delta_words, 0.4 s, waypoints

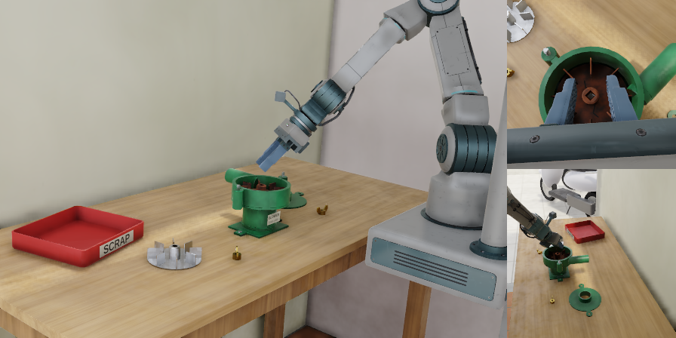R 50 411 1572, -65 75 -12, -17 1 98, 33. Base. Camera 574, 2 26 97, 100 -6 0

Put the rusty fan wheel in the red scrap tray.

R left 2 down 57 near 4 tipaway 0 B500500500
